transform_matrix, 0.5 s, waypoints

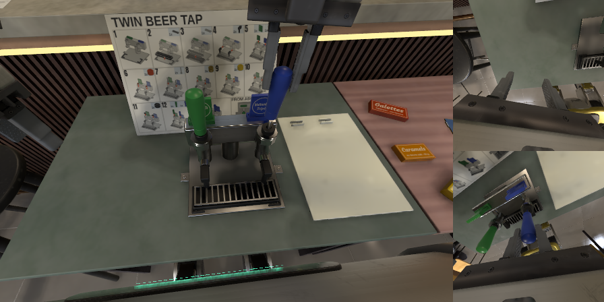R 338 -111 270, -17 4 -99, -27 -96 0, 28. L 321 274 210, 0 0 -100, -35 -94 0, 59. Base. Head -6 55. Camera 112 -8 429, 57 -6 -82, -10 -99 0
right matrix: 0.949 -0.269 -0.165 0.338 -0.265 -0.963 0.044 -0.111 -0.171 0.002 -0.985 0.270; gripper: 0.028
left matrix: 0.939 -0.345 -0.002 0.321 -0.345 -0.939 -0.001 0.274 -0.001 0.002 -1.000 0.210; gripper: 0.059
base: 0.000 0.000 0.000
head: -0.105 0.961

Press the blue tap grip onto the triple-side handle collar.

right matrix: 0.949 -0.269 -0.164 0.337 -0.266 -0.963 0.044 -0.112 -0.170 0.001 -0.985 0.251; gripper: 0.018
head: -0.108 0.960
